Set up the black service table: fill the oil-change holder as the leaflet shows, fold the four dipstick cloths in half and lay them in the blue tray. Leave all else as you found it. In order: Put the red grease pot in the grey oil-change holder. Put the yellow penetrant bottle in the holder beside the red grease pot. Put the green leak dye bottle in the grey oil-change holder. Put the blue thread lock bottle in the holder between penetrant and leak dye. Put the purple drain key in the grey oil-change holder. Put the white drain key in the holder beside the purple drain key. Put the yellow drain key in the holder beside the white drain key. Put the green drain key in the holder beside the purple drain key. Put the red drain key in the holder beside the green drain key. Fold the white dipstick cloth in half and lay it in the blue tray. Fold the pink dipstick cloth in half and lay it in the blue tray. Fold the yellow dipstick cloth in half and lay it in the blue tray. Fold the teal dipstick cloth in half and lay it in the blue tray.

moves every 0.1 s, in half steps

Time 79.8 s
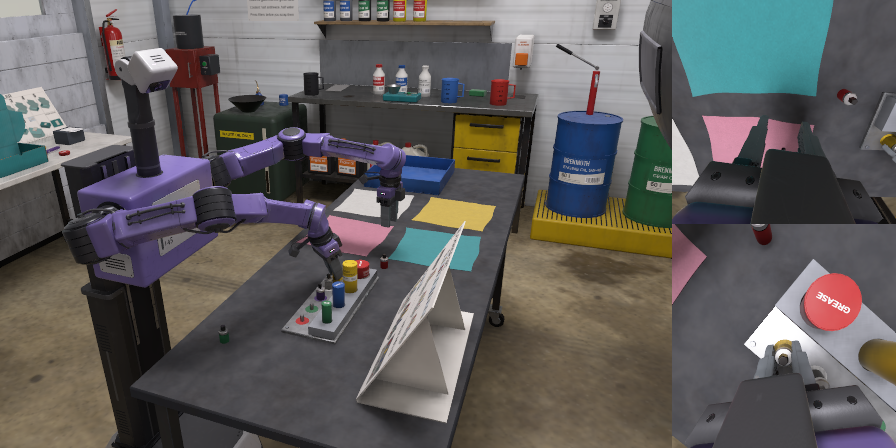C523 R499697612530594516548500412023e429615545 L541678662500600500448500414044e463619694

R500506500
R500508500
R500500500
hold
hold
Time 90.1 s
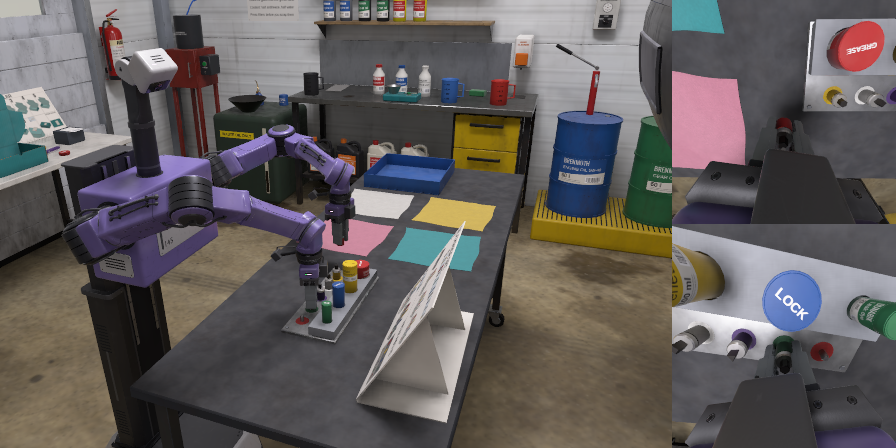C523 R481696570501600500498500400023e423602523 L501681635500600500445500416023e454618704

R500510500
R500510500
R500508500
R500506500
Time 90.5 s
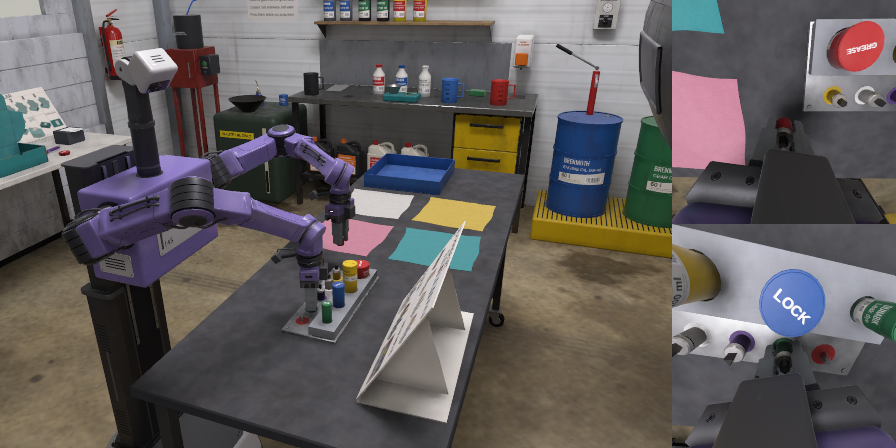C523 R481698570501600500498500400023e423603523 L501681635500600500445500416023e454618704

R500506500
R500506500e504510497
R500508500
R500500500
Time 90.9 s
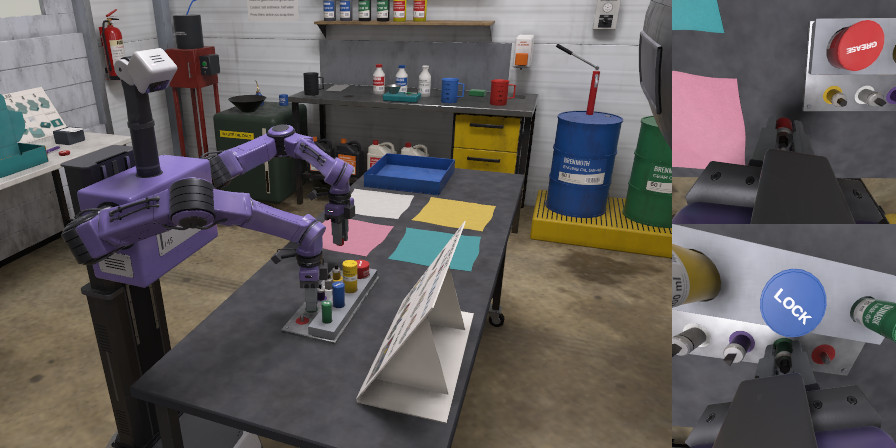C523 R481698570501600500498500400023e423603523 L501681635500600500445500416023e454619704

hold
hold
hold
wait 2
R500500500500500500515
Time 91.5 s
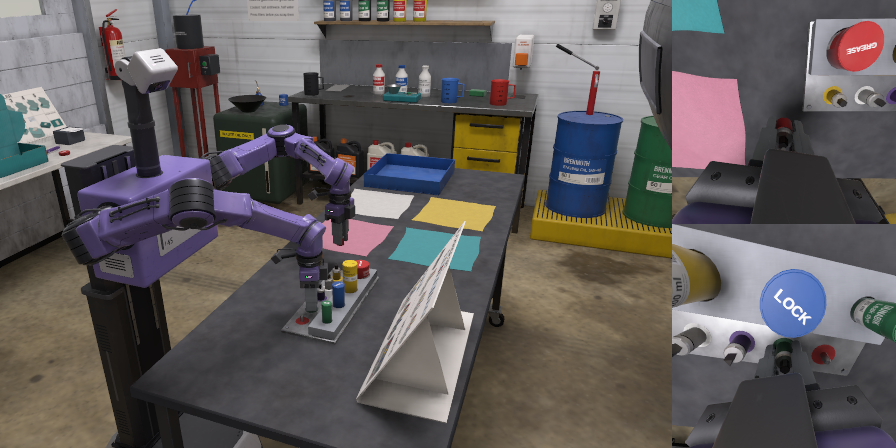C523 R481698570501600500498500400023e423603523 L501681635500600500445500416023e454619704

hold
hold
hold
R498498499
R498488499 L497498496
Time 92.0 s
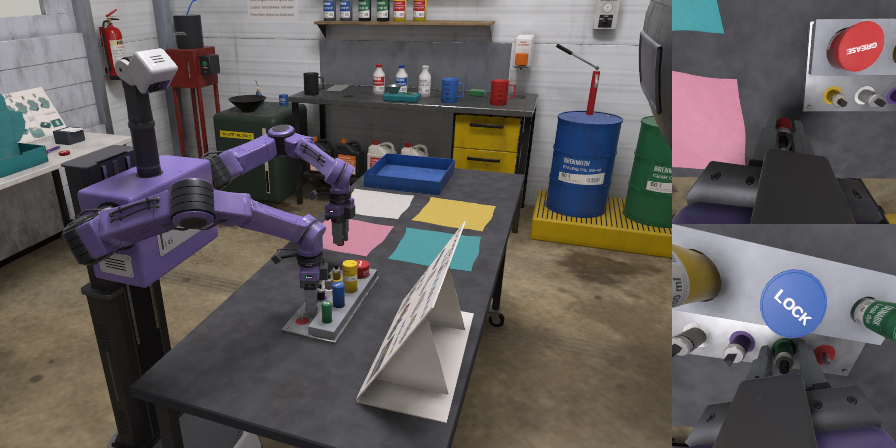C523 R481698570501600500498500400038e423603523 L501681635500600500445500416023e454619704

R498474499 L495498493
R496452498 L490498484
R490436493500498500500 L487500477
R484430483500494500500 L483500471
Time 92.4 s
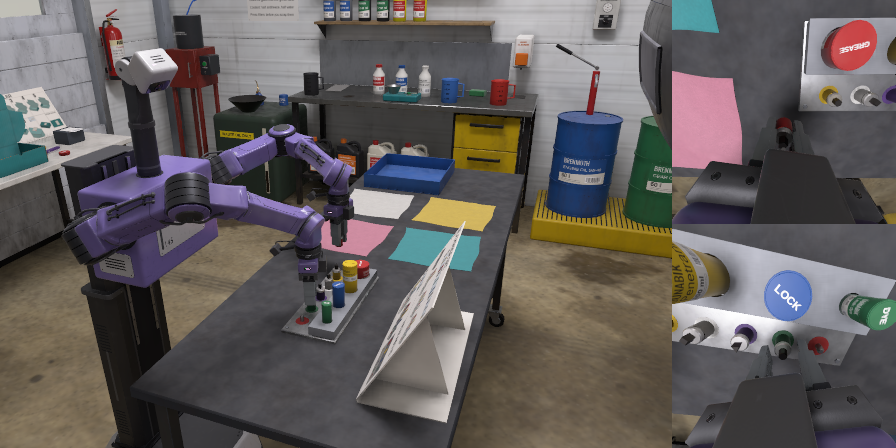C523 R480690569501600500499500400038e422600522 L500681633500600500445500416023e455618704

R476432467500488500504 L482500466
R467444447499482502500 L478498455500502500500
R456454428499476502504 L474498441500506500500
R448464414499472502500e444474417 L468498423500508500500
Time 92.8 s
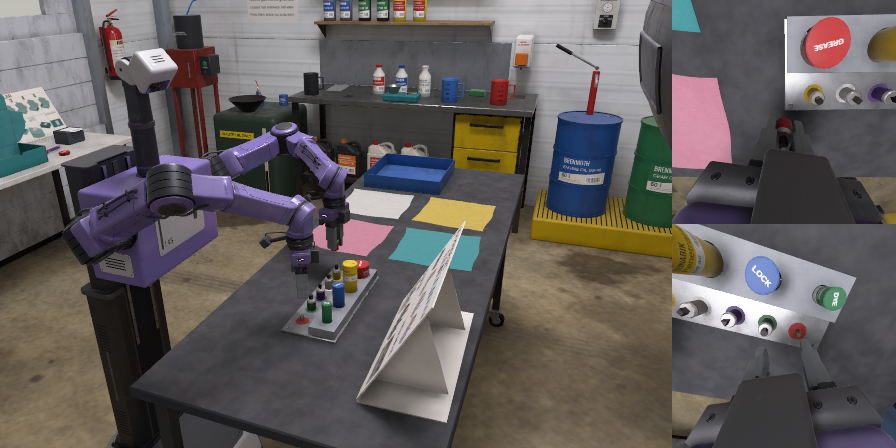C523 R475681561501600500509500400045e415593515 L497681625500600500444500417023e458616700

R442470404501468503503e436482406 L463498406500510500500
R440472399502466501500e431490403 L458498395500510500500
R437474395499466502503e424494407 L455498387499512502500e545474417
R438476394499466502500 L453500383497514501500e543478409
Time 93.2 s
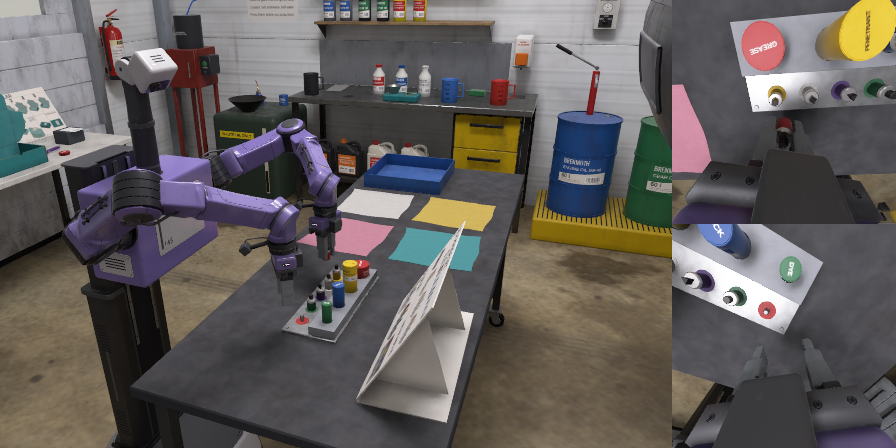C523 R467677547501600500525500403051e404590500 L491681611500600501440501420023e464611689

R439476396499466502503 L452500380497514501500e539480403
R443476398499464502500 L452500380498514499500e535480399
R445478402499462502503 L452498380500512500500e530482390
R452478405499460502500 L454498379500512500500e524486389
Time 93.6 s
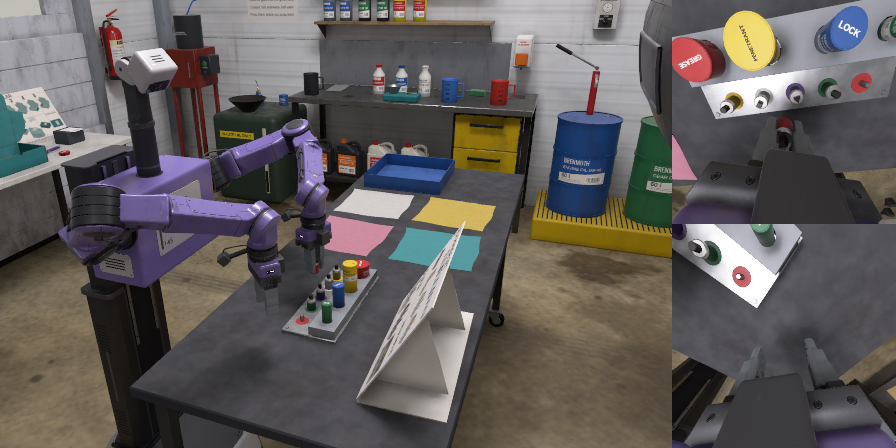C523 R457673530500600500543500410057e390592486 L483681592500600500434500425023e470607672

R458480411499460502503 L456500380499512502500e519492386
R466480417499458502500 L463504380497512501500e512498385
R473480423499458502503 L470508383497510501500e507504387
R476482424500456500500 L481514389e502512393
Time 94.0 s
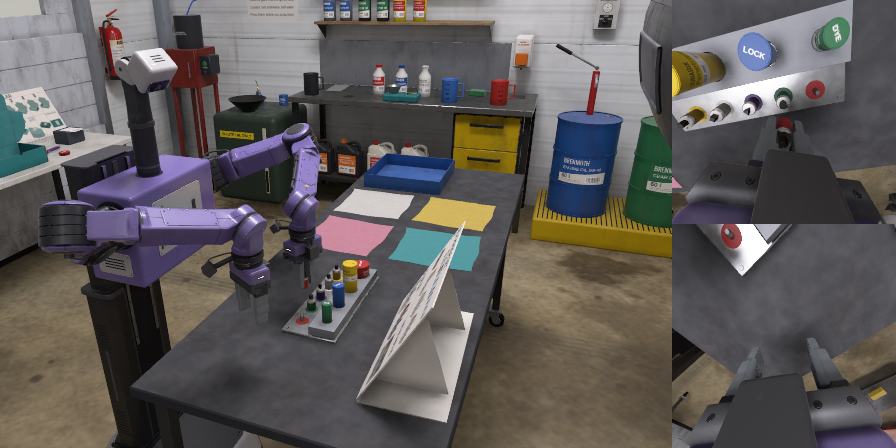C523 R451669515500600500565500424063e379596478 L476682570499600501429500430023e473606653

R478482425500456500503 L491520401498504499500e499520402
R478482425498456499500 L499528420
R479482428497458501503 L503534443
R480482434497460501500 L504536466
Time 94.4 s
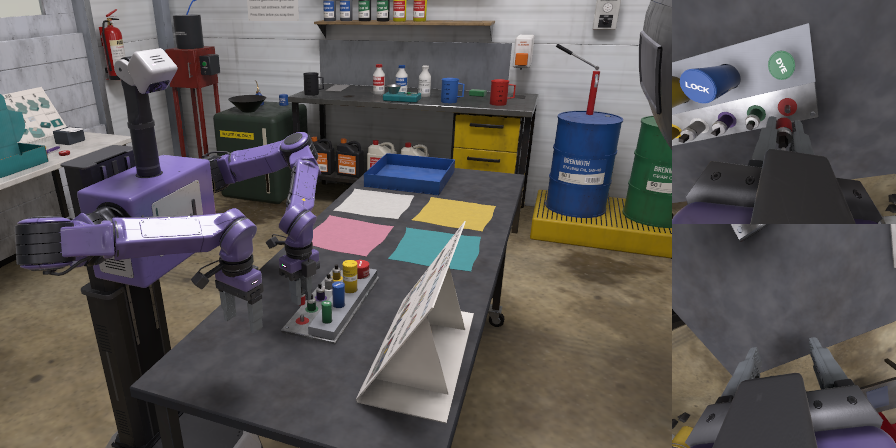C523 R447666503500600500582500442069e370601473 L475686557499600500428500431023e473609639

R484484444499466502500 L505532482
R488488458500474500500 L504526493
R491492473500482500500 L501516498
L500508500
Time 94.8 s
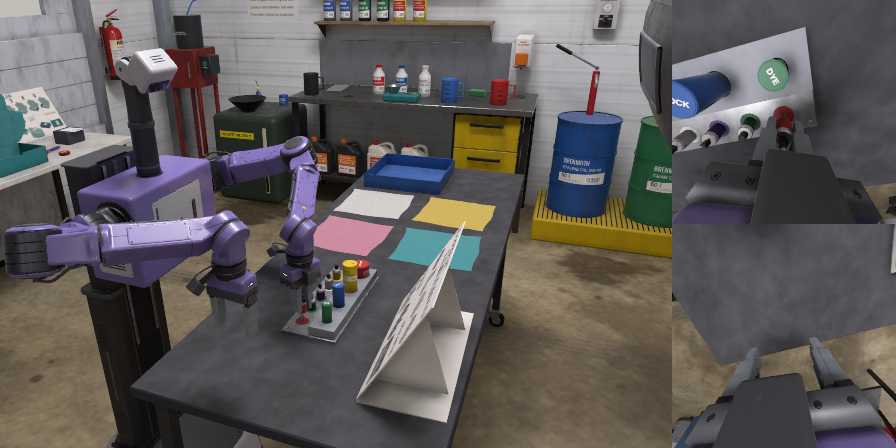C523 R445664496500600500589500455069e365604471 L476690556500600500428500431023e473612636

R498498495
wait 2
L500500500
L500504500
L502506501
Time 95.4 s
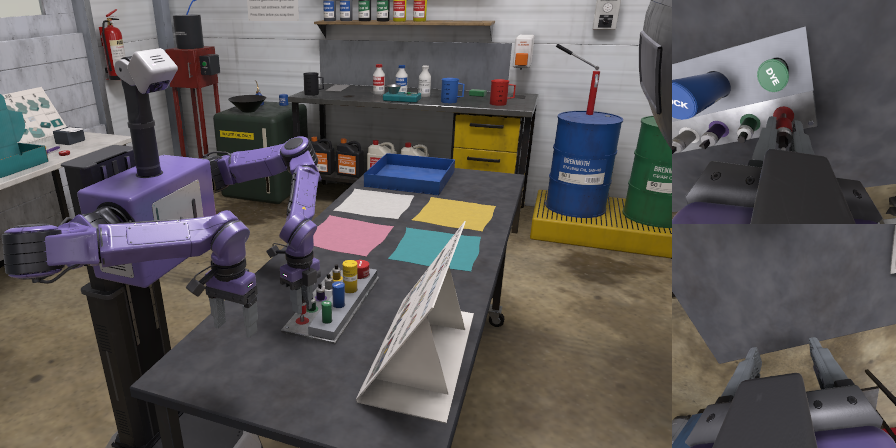C523 R445664496500600500590500456069e365604471 L476691556500600500428500431023e473612636

L501510503
L499508502
L499510502
L500508500
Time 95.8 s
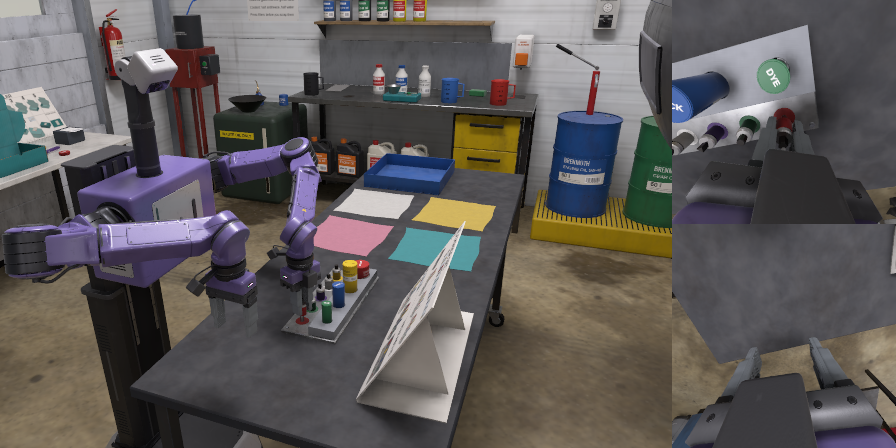C523 R445664496500600500590500456069e365604471 L476692556500600500428500431023e473613636

L500510500
L500510500
L500512500e503512495
L500514500e503514495
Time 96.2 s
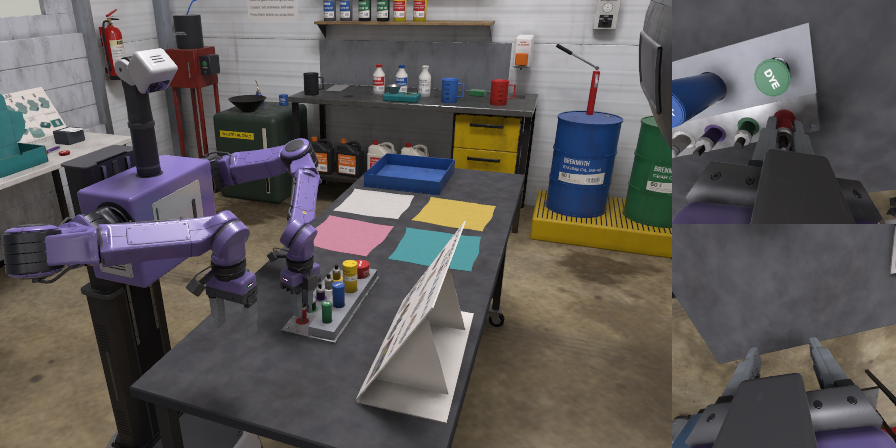C523 R445664496500600500590500456069e365604471 L476694556500600500428500431023e473614636

L500514500e502510496
L500512500e502510496
L500510500
L499510502
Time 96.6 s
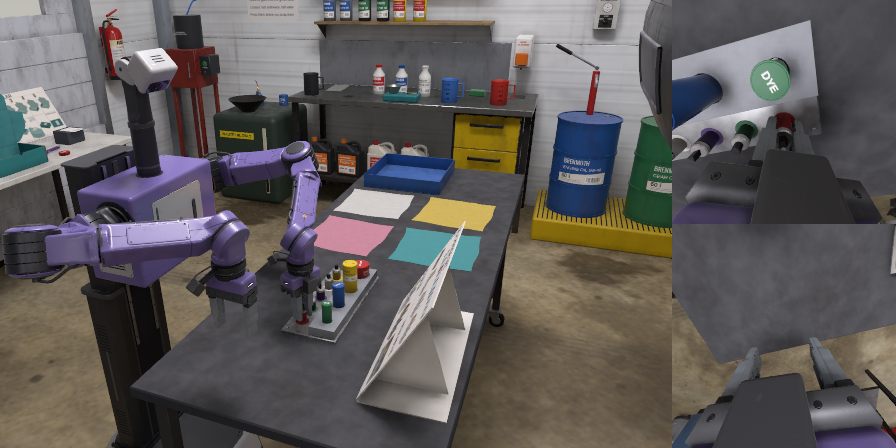C523 R445664496500600500590500456069e365604471 L476696556500600500428500431023e473615636

L500508500
L500508500
L500506500
L500506500
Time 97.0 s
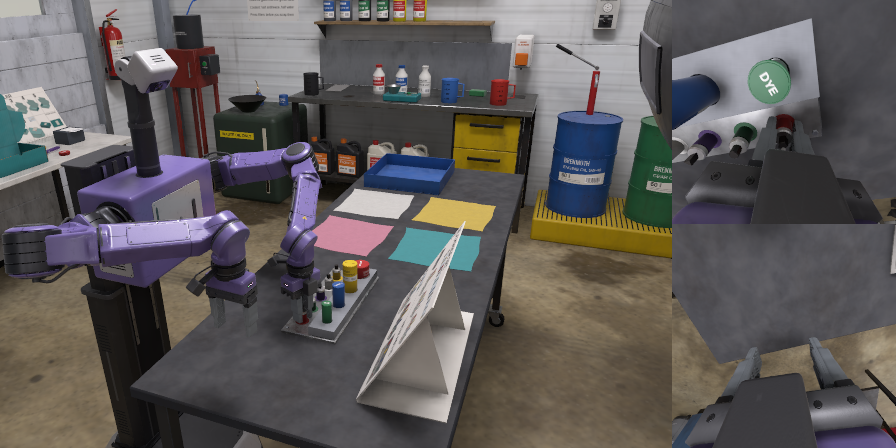C523 R445664496500600500590500456069e365604471 L476697556500600500428500431023e473616635

L499508502
L500500500
hold
hold
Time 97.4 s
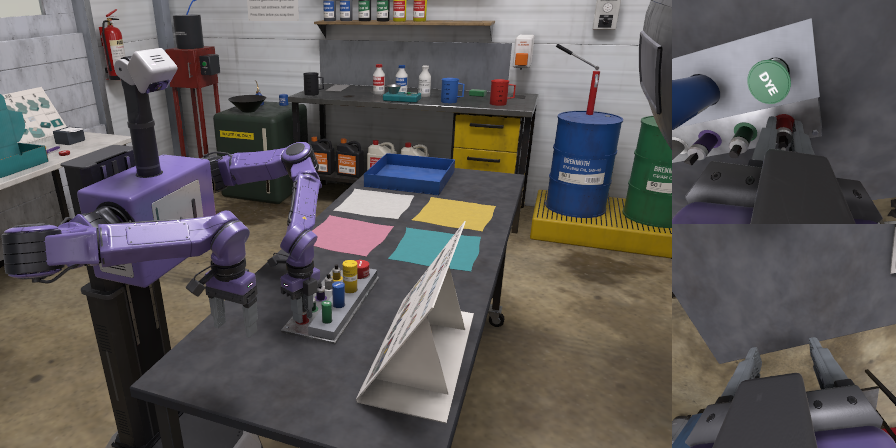C523 R445664496500600500590500456069e365604471 L476697556500600500428500431023e473616635

hold
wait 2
L500500500500500500515
hold
hold
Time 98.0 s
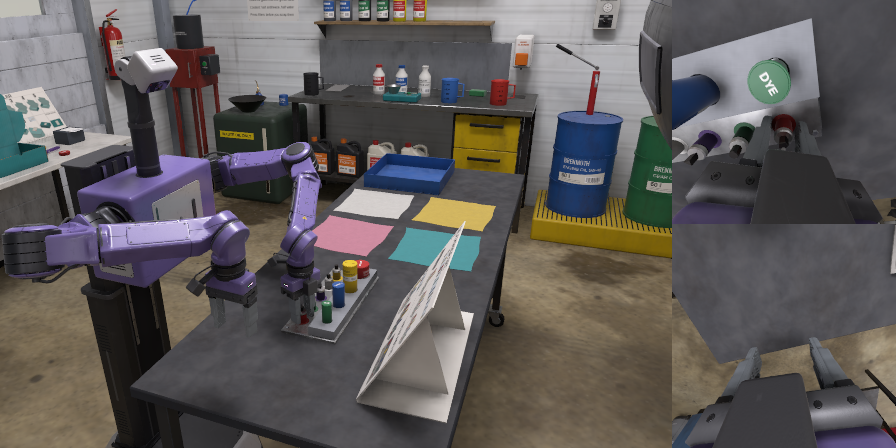C523 R445664496500600500590500456069e365604471 L476697556500600500428500431038e473616635

L499500502
hold
L499494502
R499500502 L500484500
R498500504 L499466502502502501500
R497500505 L496444503
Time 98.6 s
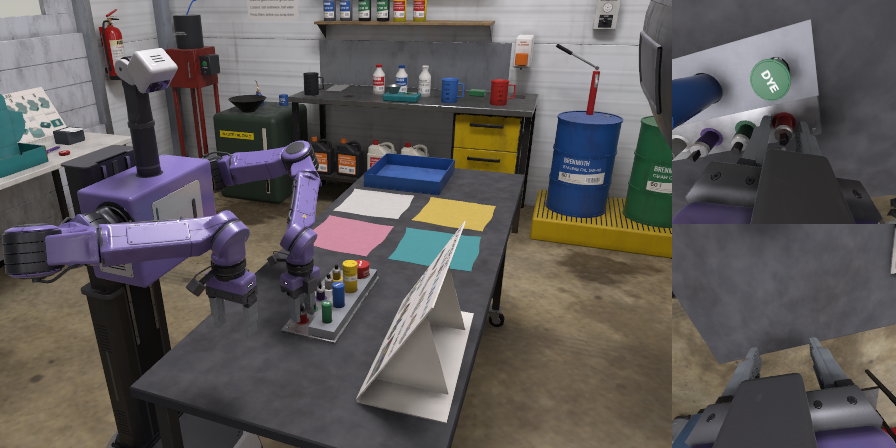C523 R445664496500600500590500456069e365604471 L476695556500600500428500431038e473615636

R496500507 L494432508502506501500e495468513
R495500509 L490428511500510500504
R496498512 L488436519500520500500
R496498512 L484446526500528500503
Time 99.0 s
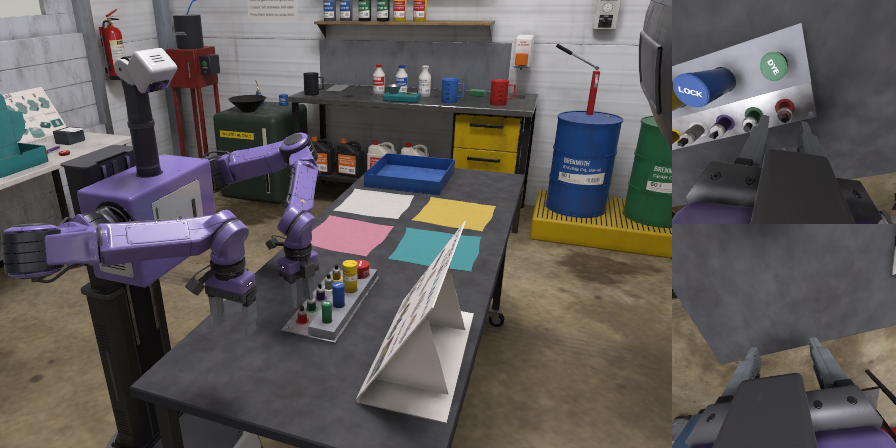C523 R444664497500600500590500456069e365604471 L474684557500600500425500434042e472609639

R496500516 L481458533500536500500
R496500521500498500500 L478464538500540500503e503490542
R497500532 L478470543500544500500e504496545
R498498542500496500497 L478472543500546500503e504498545
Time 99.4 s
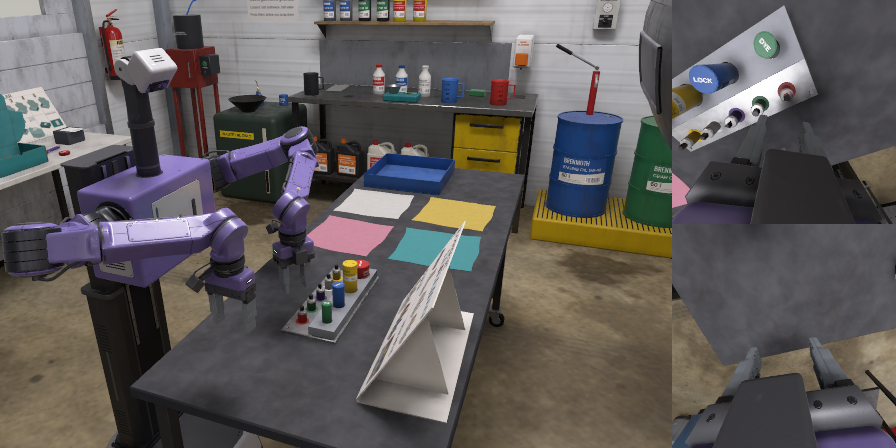C523 R444664500500600500590500456069e365603472 L471678563500600500412500452047e473607645

R499500558500496500500 L477474544502546501500e502498544
R500500570500494500500 L477472544502548501500e501498546
R501500580500494500500 L475472543502548501500e500500543
R502500587500492500497 L475472543500548500505e499500545
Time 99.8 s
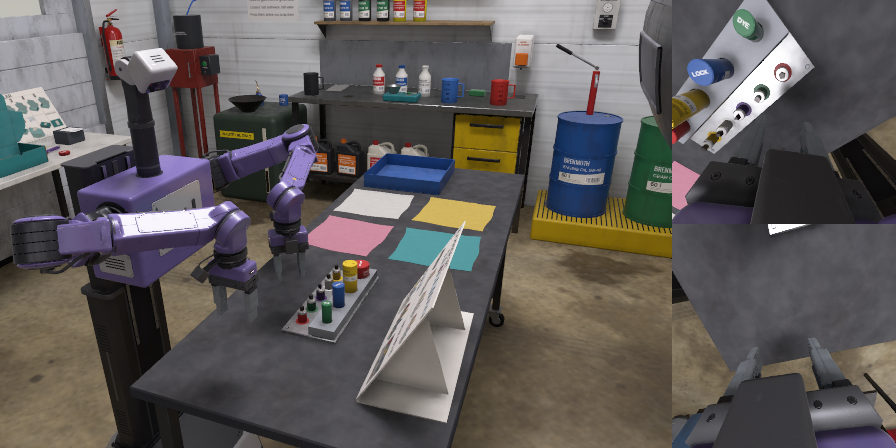C523 R444664509500600500591500458066e369600474 L468674569500600500404500473050e473606653

R502500591500492500500 L475474543500546500500e498498544
R501500593500492500500 L477474544500546500503e498500544
R501500593502492501500 L477474544502546501500e497502541
R500500595502492501497 L477474544502548501500e496502543
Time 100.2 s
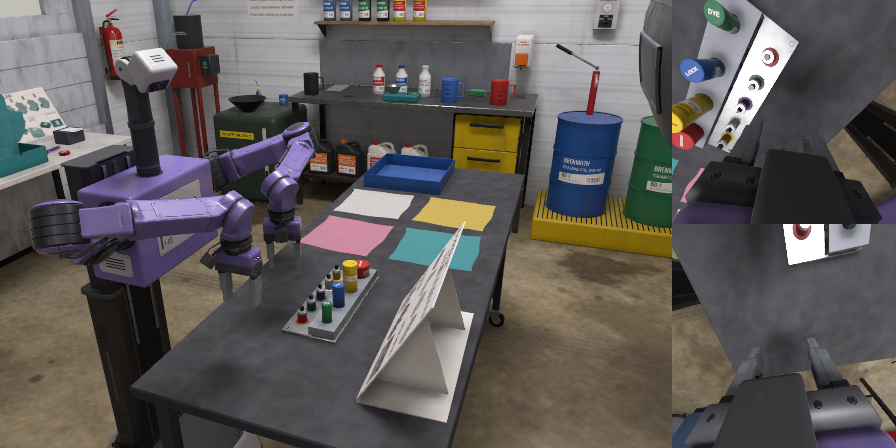C523 R444664523500600499593500462063e377595478 L464670576500600500400500499058e473606660

R500500590503492499500 L476474542502546501500e495502540
R502500582 L478476538500542500500e495504536
R502498566501494498500 L482480531500532500500
R500500547 L488486523500524500503
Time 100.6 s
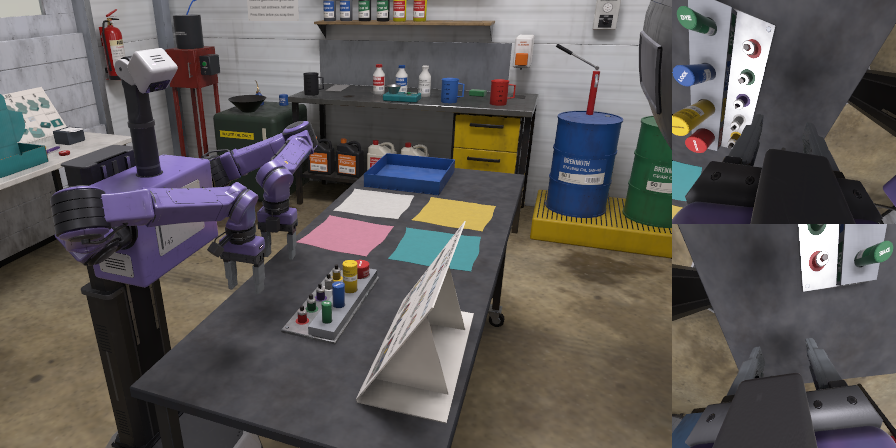C523 R445664539500600500594500466060e384591483 L460665584500600500404500527058e472607666

R500500530 L494492512502514501500
R500500513 L497496505
hold
hold
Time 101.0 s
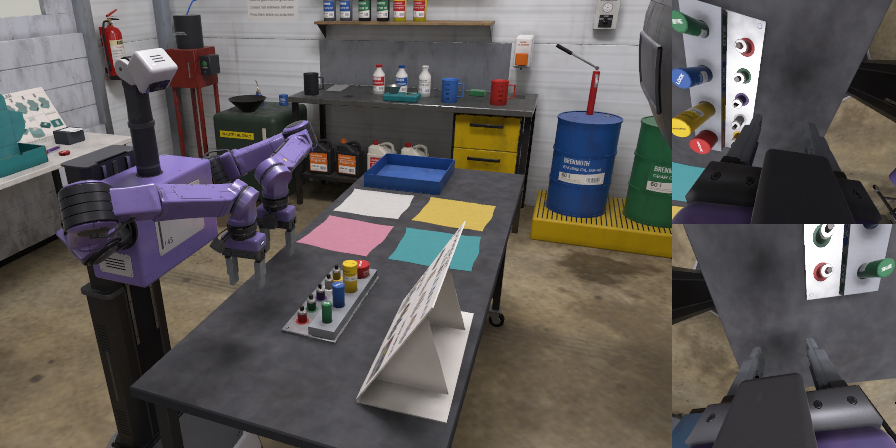C523 R445664543500600500595500467060e386590485 L459664585500600501405500533061e472607668

hold
hold
hold
B500500504
B500500510
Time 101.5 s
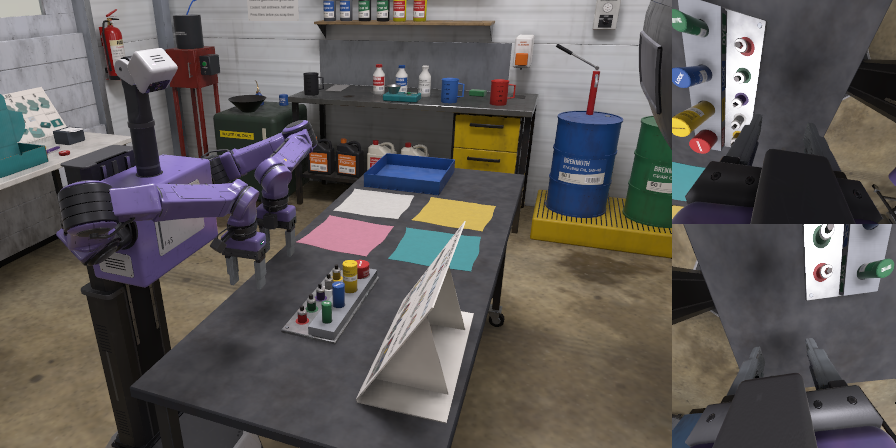C523 R445664543500600500595500468060e387590485 L459664586500600501405500532061e471607668

B500500519
B500500526
R501500503 B500500534
L499500502 B500500540
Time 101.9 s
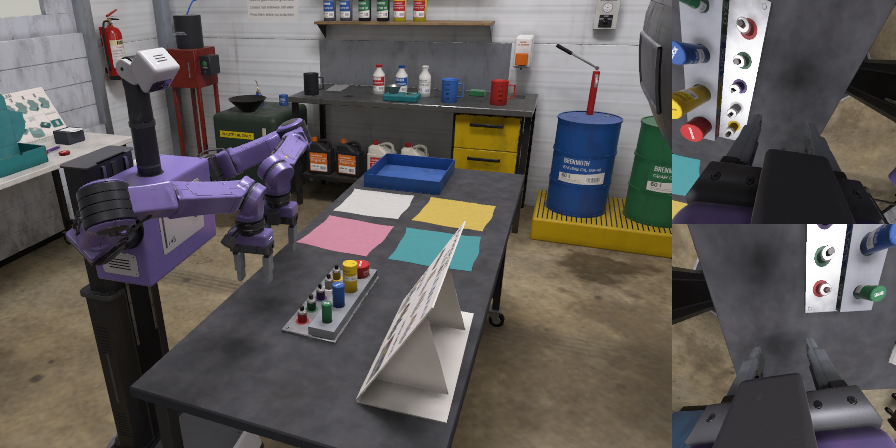C523 R449664549500600500597500475060e394590487 L460664593500600501403500525061e467607675

L499500502 B500500547
B500500553
B500500559
R501500503 B500500564
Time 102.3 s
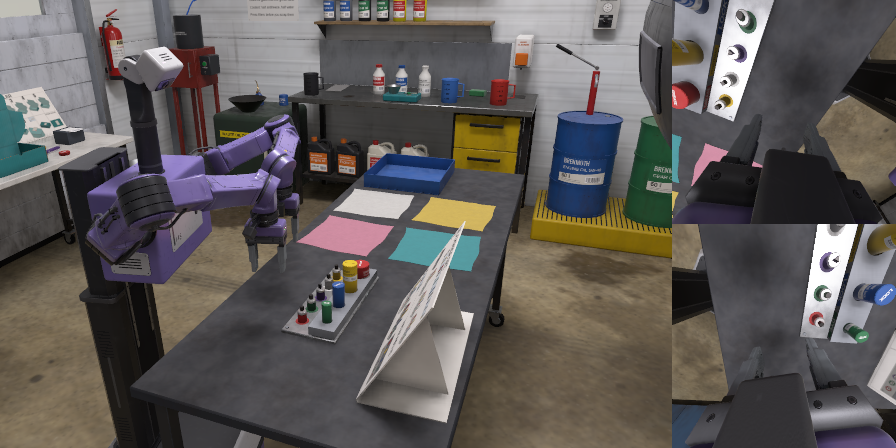C523 R455664561500600500599500488060e411590492 L461664606500600501401500512061e455607689

B500500569
L499500502 B500500574
B500500579
B500500582
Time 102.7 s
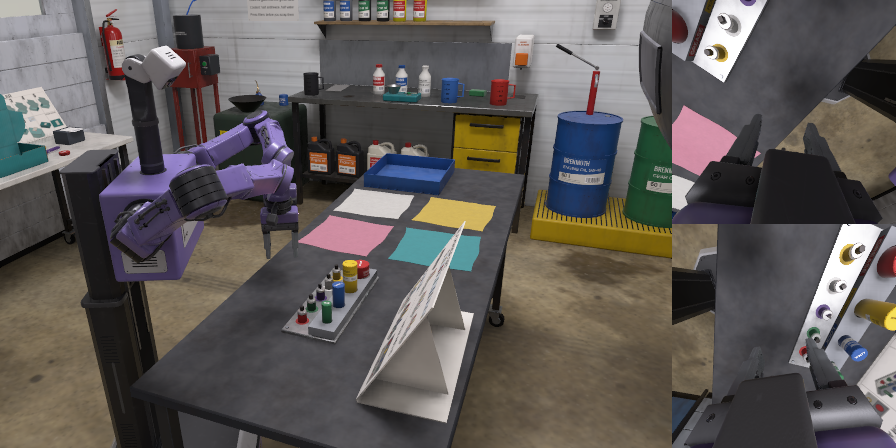C523 R463664583500600500599500511060e432590504 L457664628499600501401500488061e436607706

B500500585
B500500587
B500500590
B500500591
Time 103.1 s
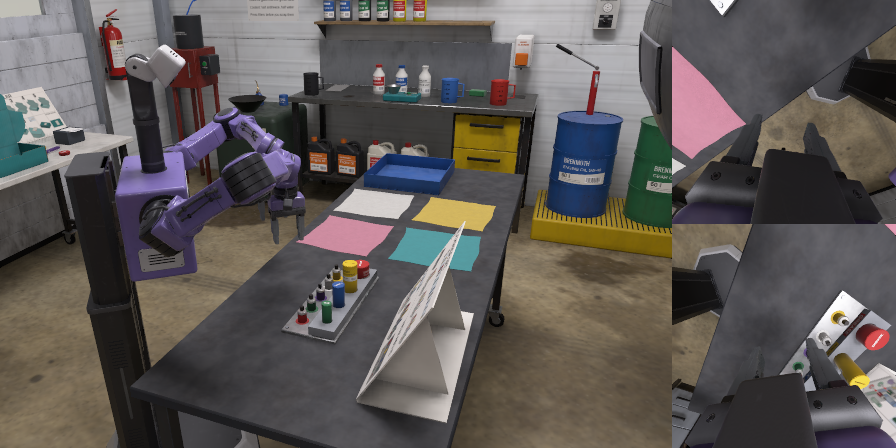C523 R464664608500600500594500535060e454590524 L448664650499600501406500465061e409607720

B500500592
B500500591
B500500591
B500500590
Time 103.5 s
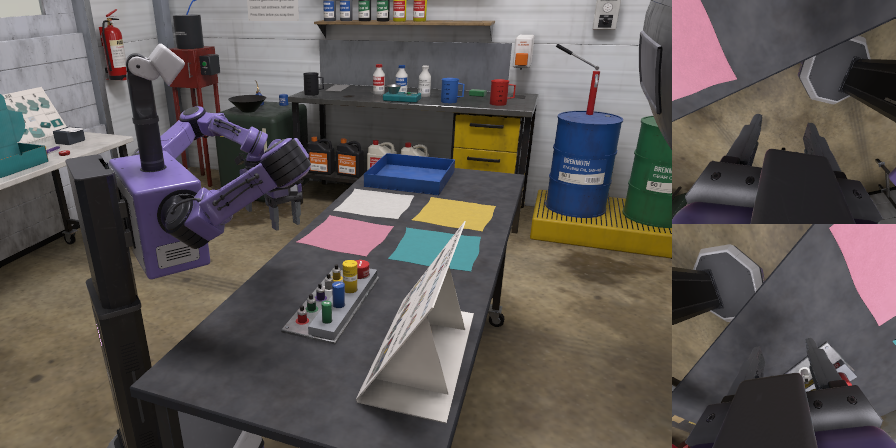C523 R460664633500600500582500558060e471590549 L434664669499600500419499442061e378607727

B500500588
B500500585
B500500582
B500500579
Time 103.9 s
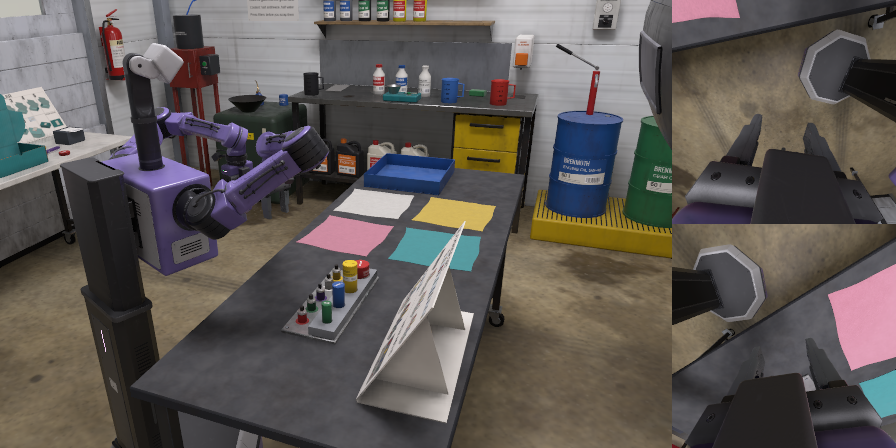C523 R450664655500600500566500576060e481590576 L416664684499600500435499424061e347607727

B500500574
B500500569
B500500564
B500500559
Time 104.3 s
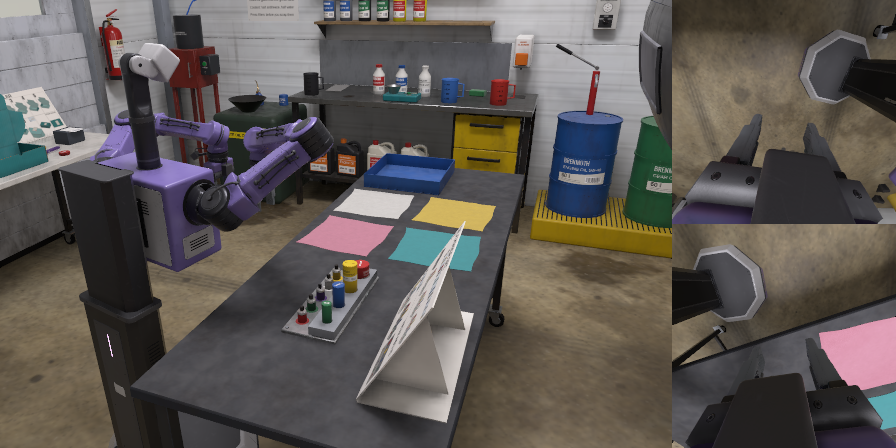C523 R440664668500600500552500586060e484590599 L401664691499600500448500414061e323607721

B500500553
B500500546
R501500498 B500500539
B500500532
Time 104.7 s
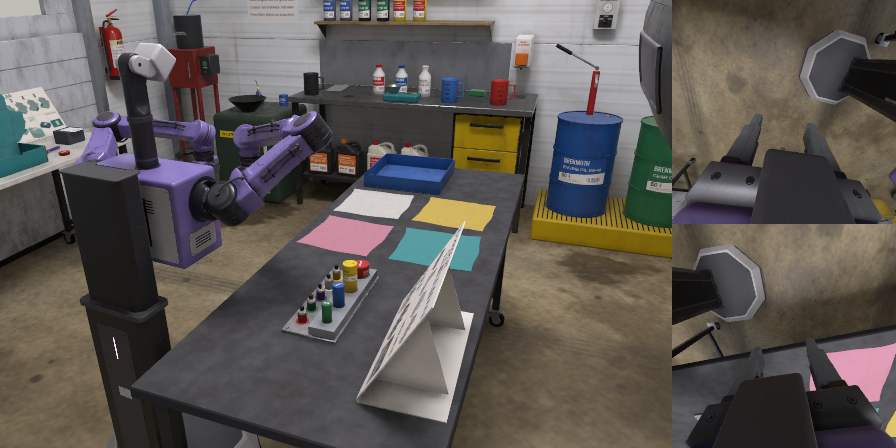C523 R429664679500600500539500592060e483590616 L388664696499600500461500408061e308607714

L503500499 B500500525
B500500518
B500500511
R503500499
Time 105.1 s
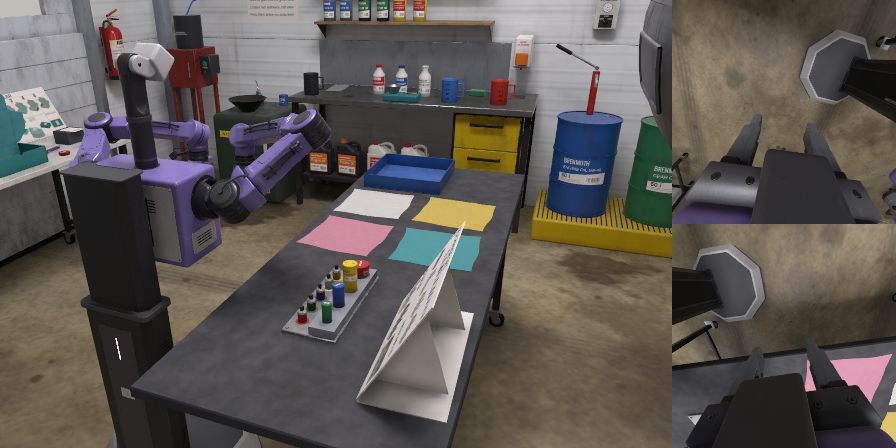C523 R426664681500600500534500594060e482590622 L384664697499600500466500406061e302607711

hold
hold
hold
hold
hold
